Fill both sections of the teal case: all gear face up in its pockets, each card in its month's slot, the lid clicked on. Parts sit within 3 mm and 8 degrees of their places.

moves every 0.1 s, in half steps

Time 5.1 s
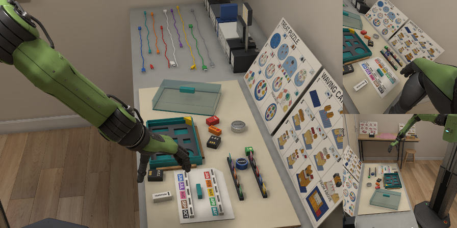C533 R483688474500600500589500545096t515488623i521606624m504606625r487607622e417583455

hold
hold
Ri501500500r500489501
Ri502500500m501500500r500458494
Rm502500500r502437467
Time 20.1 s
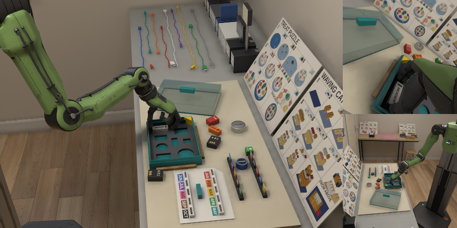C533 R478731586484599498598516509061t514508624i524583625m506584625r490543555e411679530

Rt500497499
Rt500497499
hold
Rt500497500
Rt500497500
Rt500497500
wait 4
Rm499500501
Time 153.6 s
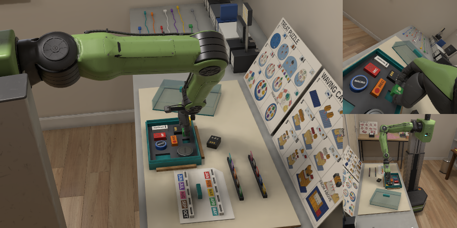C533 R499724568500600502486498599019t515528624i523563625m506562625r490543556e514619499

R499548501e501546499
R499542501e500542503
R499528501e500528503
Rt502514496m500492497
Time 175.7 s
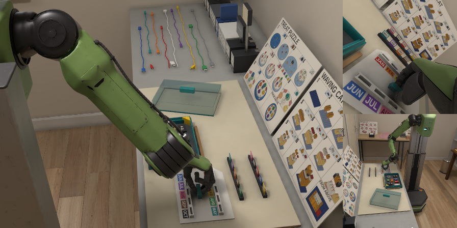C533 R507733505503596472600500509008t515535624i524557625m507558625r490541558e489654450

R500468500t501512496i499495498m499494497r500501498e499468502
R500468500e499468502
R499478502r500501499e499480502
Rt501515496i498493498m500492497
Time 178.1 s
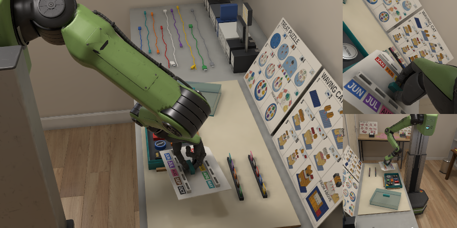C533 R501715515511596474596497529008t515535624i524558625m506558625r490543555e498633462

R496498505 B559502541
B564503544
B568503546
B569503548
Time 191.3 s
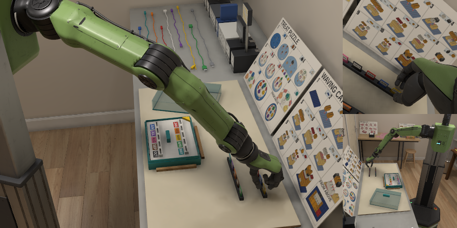C533 R555729503500600500599500510016t515531624i524562625m507563626r490540566e484625495

R500518500e500520500
hold
hold
Rt500503500i500498500m500497500
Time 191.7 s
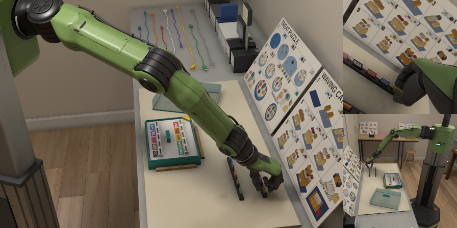C533 R555731503500600500599500511016t515531624i524562625m507563626r490540566e484627495

Rt500505500i500496500m500494500
Rt500505500i500496500
Rt500505500i500496500m500494499
Rt500505500i500496500m500494499
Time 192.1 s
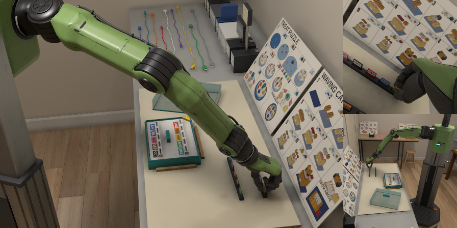C533 R555731503500600500599500510004t515537625i524557625m507555625r490540566e484627495

Rt500505500i500495500m500495500
Rt500505500i500495500m500496500
Rt500502499m500499499
Rt501506498i499499499m499497498r500500499
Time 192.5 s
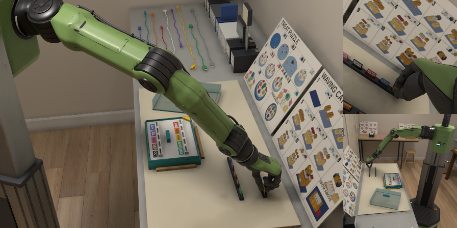C533 R555731503500600500599500510000t515539625i524553626m507553625r490540566e484627495

Rt501511496i498498498m499496497r500500497
hold
Ri499497499m500495498r500500497
R500492502t501509497i500496499r500500497e500492500
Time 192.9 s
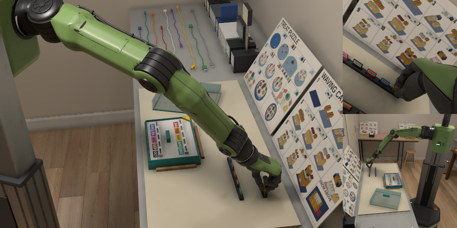C533 R555731503500600500599500510000t515541624i523554625m506553625r490540562e484627495

R500476502t501508497e500478500
R500464500r500500497e500464500
R498462500e498462500
R498472500r500501497e498474498
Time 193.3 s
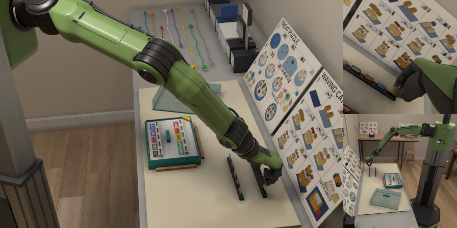C533 R555724503500600500599500511000t515540624i524554625m507553625r490540559e484621496

R498488500
hold
Rr500501499
hold
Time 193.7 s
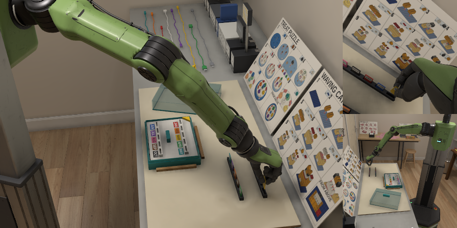C533 R555723503500600500599500510000t515540624i524554625m507553625r490542557e484620495

hold
R517482535493492494500r500501499
R529470570486484489500
R517476594483482486500
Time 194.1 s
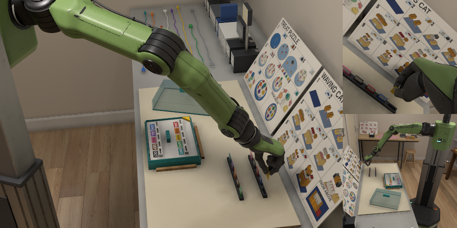C533 R559720512505600494598496518000t515540624i524554625m507553625r490543556e487617499

R489490600485482486500
R463500598487482487500
R442502593486484489500
R427502586490486491500
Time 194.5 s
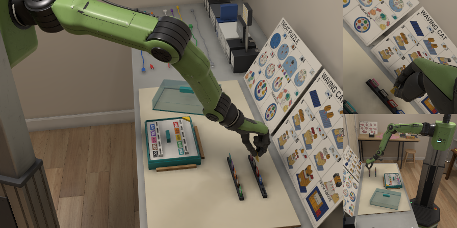C533 R551719532516598485595490530000t515540624i524554625m507553625r490543556e491612506

R420502580493488494500
R417500573501494496500
R413498566506500499500
R410498561512504501500
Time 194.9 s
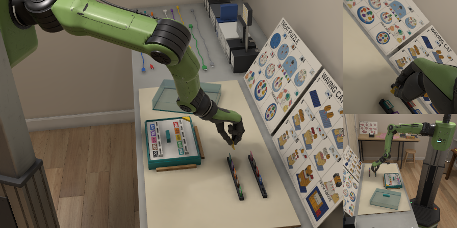C533 R536719545518597485593487533000t515540624i524554625m507553625r490543556e491614505

R408498559514506503500
R407498557513506505500
R405496556513508507500
R403494554512508509500
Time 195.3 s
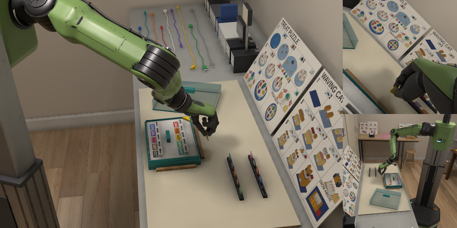C533 R516719557515599493595487527000t515540624i524554625m507553625r490543556e483626497

R406494550512510511500
R421496539510508510500
R438498529508506510500
R463500516505504507500
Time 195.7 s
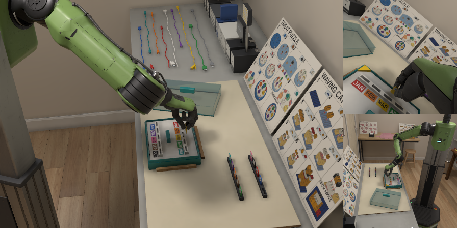C533 R498718567507600500598493521000t515540624i524554625m507553625r490543556e474640493

R482502506
hold
hold
R500500500502500500500
